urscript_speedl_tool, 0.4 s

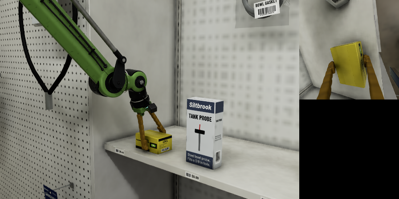R 16 333 1183, 29 91 29, -65 41 -64, 90. Camera 373, 0 15 99, 100 0 0

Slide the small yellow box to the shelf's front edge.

speedl(in_tool([-0.005, 0.005, -0.002, 0.00, 0.00, 0.00]), a=5)
rq_move(24)
